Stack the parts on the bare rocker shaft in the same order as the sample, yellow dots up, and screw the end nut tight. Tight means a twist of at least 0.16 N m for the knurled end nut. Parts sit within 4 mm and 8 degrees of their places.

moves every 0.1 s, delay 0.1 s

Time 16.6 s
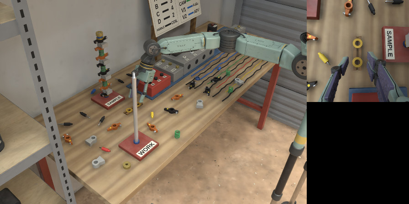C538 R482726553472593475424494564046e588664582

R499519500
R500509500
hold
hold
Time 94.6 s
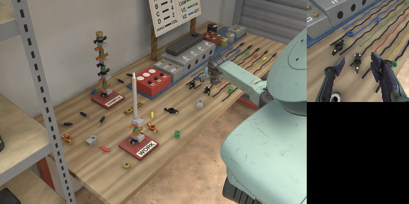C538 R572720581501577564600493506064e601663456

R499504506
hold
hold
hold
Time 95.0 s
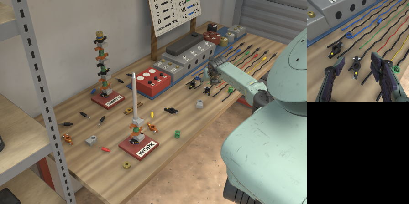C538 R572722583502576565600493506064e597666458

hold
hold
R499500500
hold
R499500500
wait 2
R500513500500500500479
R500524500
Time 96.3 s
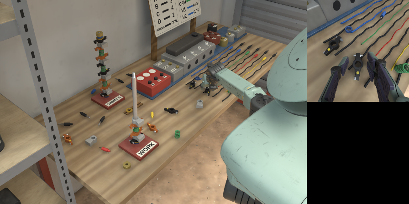C538 R571731583502576564600493506043e596670458

hold
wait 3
R501500499
hold
hold
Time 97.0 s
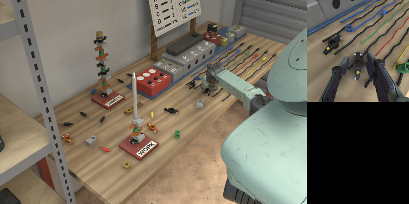C538 R572732583502576565600493506043e596671458

hold
R500500500500500501481
hold
hold
hold
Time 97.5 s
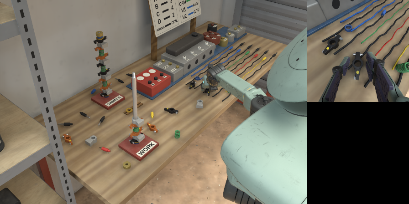C538 R572732583501576565600494506039e596671458

hold
hold
hold
R500500500500500500495
R500498500
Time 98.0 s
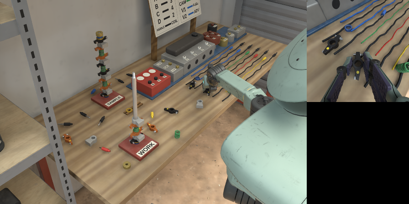C538 R572732583501576565600494506028e596671458

R499486500500498500500
R497471498500495500500
R491456489499487500500
R484448479499478500500
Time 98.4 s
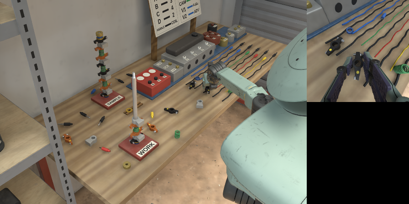C538 R571727583499576565599494509027e598668457

R477447471499473500500
R473450467499473500500
R470452466499473500500
R469454465498473500500
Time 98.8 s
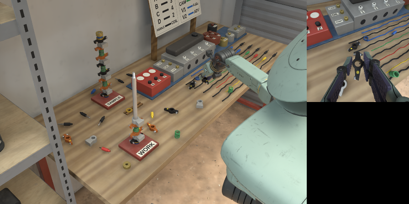C538 R563706572479577560591493540027e609660451

R468456464498474500500
R466456463499474500500
R466457463500474500500
R465458463499474500500
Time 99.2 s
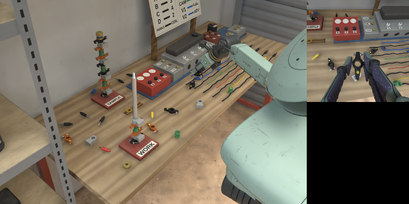C538 R550687558459578548570493571027e614654448

R465460463499474500500
R463460461499473500500
R462462460500473500500
R461463460500474500500
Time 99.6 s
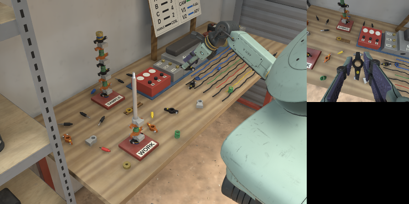C538 R536671542446578530541493591027e612649449

R462465460499474501500
R461466458499474501500
R460467457499474501500
R460470458500474501500
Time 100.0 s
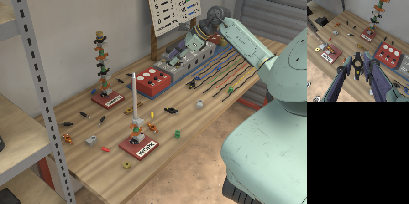C538 R520656526438578509506493600027e605645452

R459472457499473501500
R458473455499473501500
R458476454499473501500
R460480456500473501500
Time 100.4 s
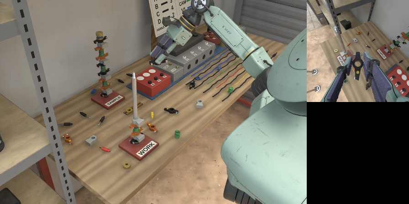C538 R503644508439577485469494595027e593640457

R461484457500471501500
R465489461499472501500
R476496473499477500500
R487500486499484500500
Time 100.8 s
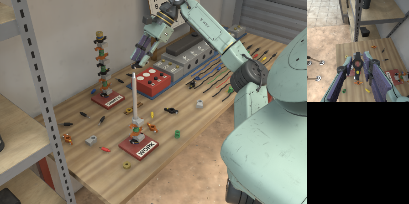C538 R488638491448577462434493575027e576637461

R496501495499492500500
hold
hold
hold
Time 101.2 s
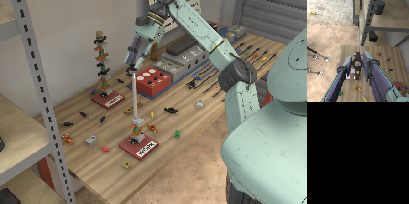C538 R484638487455576454424494565027e568637461

R500511500501500501500
R500522500
R500527501
R500528501
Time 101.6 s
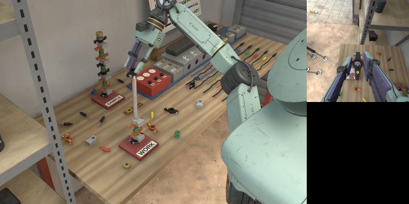C538 R484644487454576454424493564027e571640462

R501541500
R500557500e517532503
R500566501e518537501
R500566500e515536500
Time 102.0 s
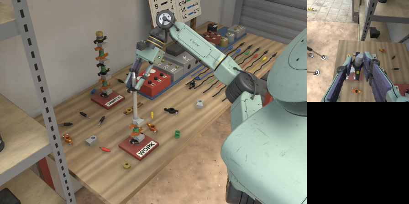C538 R484663487454576454424493564027e576650463

R501568500
R501563500
R500547500
R500527500
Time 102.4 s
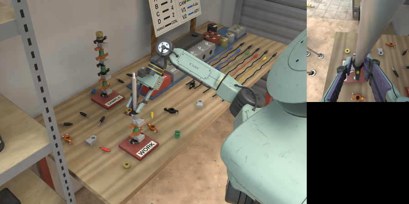C538 R484690487454576454424493565027e582666463

R501511500
hold
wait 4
R500498501
hold
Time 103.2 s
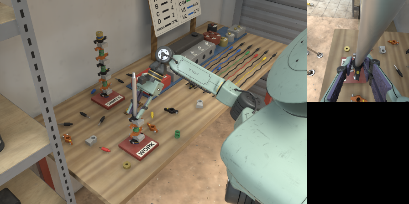C538 R484694487454576454424493565027e583670462

hold
hold
R500500500500500500515
hold
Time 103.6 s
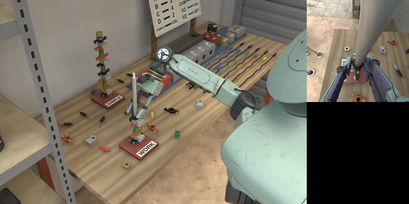C538 R484694487454576454424493564027e582669462

hold
hold
R501498501
R505490505
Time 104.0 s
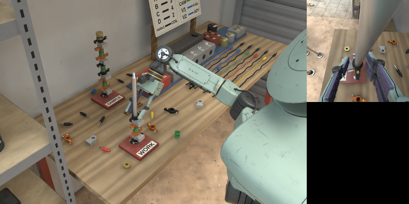C538 R484694487454576454424493564043e582669462

R511482512
R524485524500501500500
R536496532500503499500
R545514526499505499500
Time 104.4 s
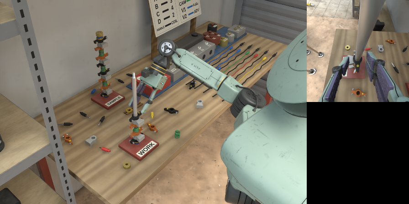C538 R489689492454576454424493565042e583666462

R547529514499506498500
R549539506498504498500
R547539504498502498500
R547540502498501498500
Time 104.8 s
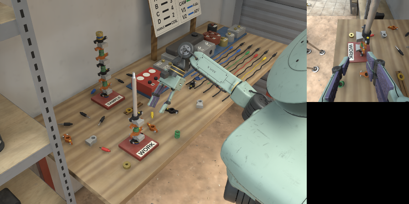C538 R508698499452576457429495570042e594671458

R544539499498501498500
R534536498499502498500
R520528498499501498500
R508516499
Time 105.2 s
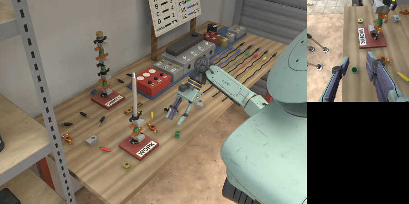C538 R526714499453576456430499572042e605680452

R502506500500500499500
hold
hold
hold
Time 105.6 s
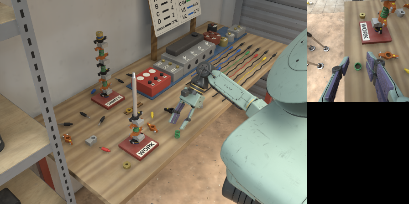C538 R528718499454577456431500572042e605682451

hold
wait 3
R499518500500500500496
R499534500
R499535500
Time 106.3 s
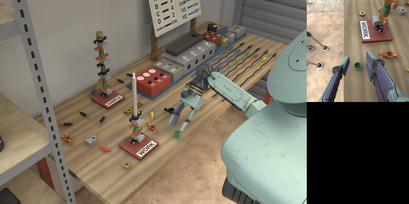C538 R527723499454577456431500572039e605683451

R500522500
R500510500
hold
hold
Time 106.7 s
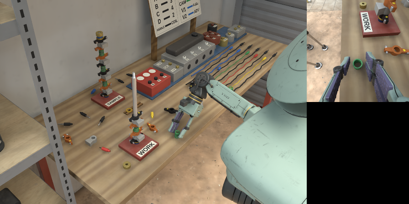C538 R527731499454577455431500572038e604687450

R500500500
R500500500500500500481
hold
hold
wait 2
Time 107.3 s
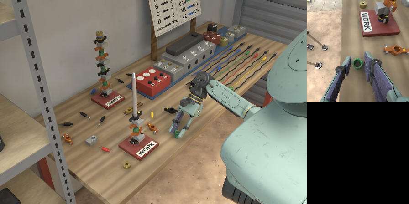C538 R527731499454577455431500572028e604688450

hold
R500498500
R500486499500501500497
R498470498500503500500
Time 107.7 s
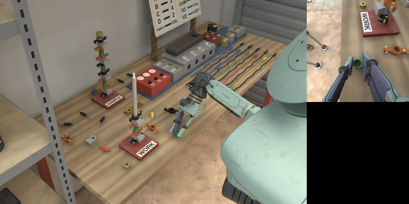C538 R527730499454577455431500572021e604687450

R489454494500509500500
R479446489500515500500
R475442486500519500500
R473441485499520501500
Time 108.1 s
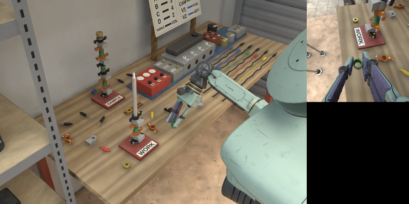C538 R522711496448577463442500582021e608682449

R474440486499521501500e514472496
R475440488499522501500e510469498
R478438491500522501500e507466499
R479438493500520501500e504463500
